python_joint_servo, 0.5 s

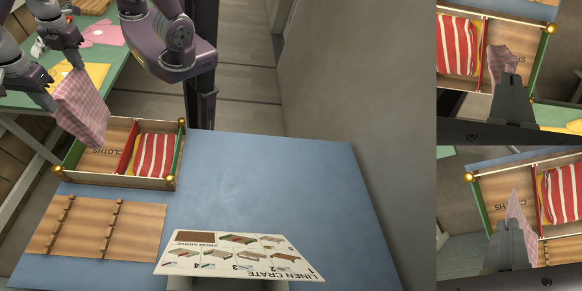R joints -39 21 4 110 0 45 -11, 349 42 1204, 0 -1 -100, -76 65 0, 2. L joints 0 19 18 92 0 50 -130, 468 190 1202, 0 0 -100, 77 -64 0, 2. Torso joints 895. Base. Camera 343 782 1644, -37 -42 -83, -81 59 6
right.servo_j([-0.672, 0.366, 0.070, 1.925, -0.006, 0.790, -0.190])
right.gripper.move(0.002)
left.servo_j([-0.004, 0.337, 0.318, 1.611, -0.002, 0.872, -2.265])
left.gripper.move(0.002)
torso.move(0.895)
base.move(0.000, 0.000, 0.000)

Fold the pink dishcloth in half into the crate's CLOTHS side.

right.servo_j([-0.671, 0.365, 0.071, 1.926, -0.006, 0.789, -0.189])
right.gripper.move(0.000)
left.servo_j([-0.005, 0.336, 0.318, 1.612, -0.003, 0.871, -2.265])
left.gripper.move(0.000)
